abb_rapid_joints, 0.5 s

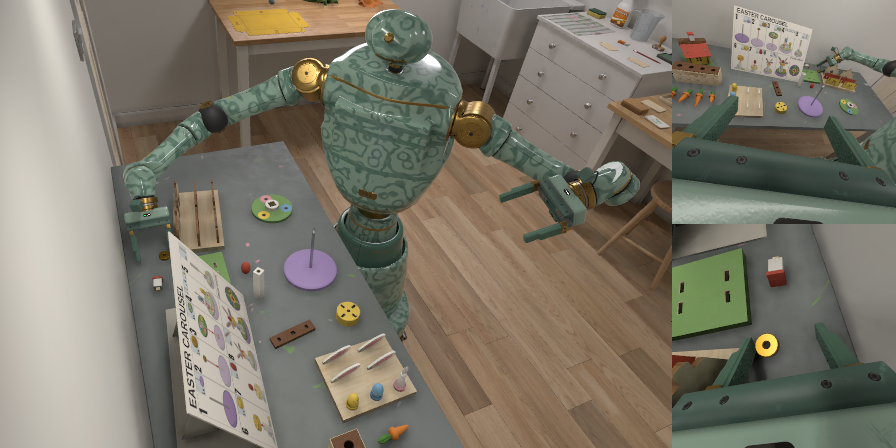R joints 54 56 -47 56 -88 65 -85, 607 -455 17, 50 47 -73, 69 -73 0, 76. L joints 10 71 37 105 -83 96 -66, 433 389 368, 48 -79 -39, -84 -54 5, 110. Torso joints 280. Base. Camera 1319 253 1023, -71 -21 -68, -36 93 10
T_ROB_R: MoveAbsJ [53.6,56.4,-47.0,56.2,-88.2,64.8,-85.0], vmax, fine, tool0;
T_ROB_R: g_MoveTo 75.8;
T_ROB_L: MoveAbsJ [10.1,70.5,36.6,105.4,-82.6,96.4,-65.9], vmax, fine, tool0;
T_ROB_L: g_MoveTo 110.0;
Set_torso [280.2];
Set_base [0.0,0.0,0.0];

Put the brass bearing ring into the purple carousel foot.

T_ROB_R: MoveAbsJ [54.2,55.8,-47.2,55.7,-88.6,64.8,-84.8], vmax, fine, tool0;
T_ROB_R: g_MoveTo 35.8;
Set_base [0.1,0.2,0.0];
